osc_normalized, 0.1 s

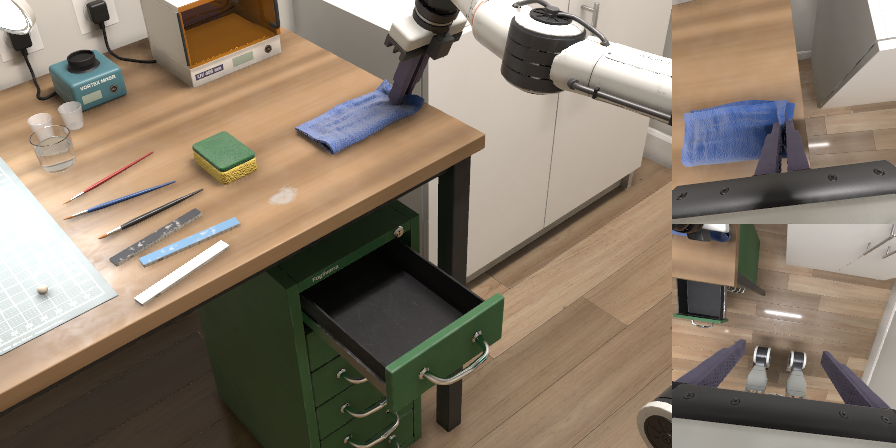R 440 14 1018, 0 0 -100, 0 -100 0, 128. L 718 236 780, 38 8 -92, 4 -100 -8, 8. Camera -213 1036 1478, 64 -44 -62, -61 -79 -7

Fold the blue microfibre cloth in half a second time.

[0.000, 0.000, 0.000, 0.000, 0.000, 0.000, -1.00, -0.001, 0.022, 0.042, 0.006, 0.005, -0.001, 0.92]
